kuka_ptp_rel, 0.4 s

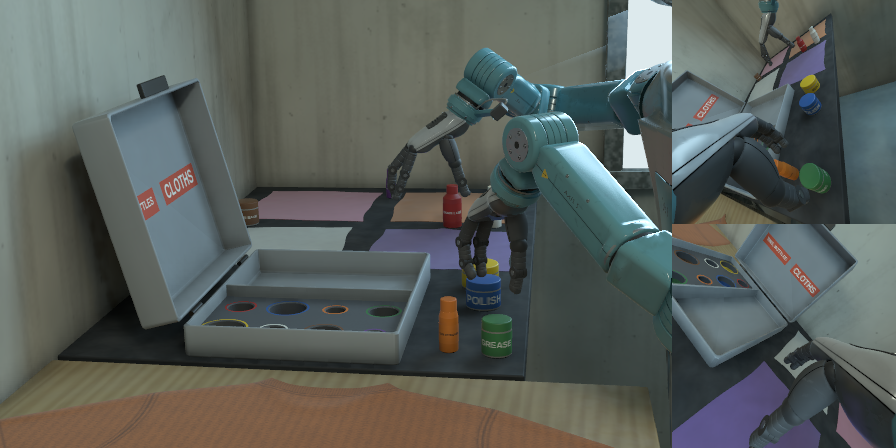R joints 72 66 -42 132 -120 91 -125, 494 -279 124, 0 0 -100, 100 0 0, 96, tips 15 -12 123, 21 106 124, 4 106 125. L joints 66 49 -36 126 82 -85 0, 457 156 110, 0 0 -100, -46 89 0, 65, tips 15 -7 124, 21 -87 126, 4 -87 125. Torso joints 178. Base. Camera 691 1489 540, -2 -97 -25, -100 3 -3

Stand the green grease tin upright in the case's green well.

L: PTP_REL {A1 -6.92, A2 1.04, A3 -2.05, A4 0.02, A5 -5.08, A6 5.49, A7 -3.58}
L: GRIP(65.4)
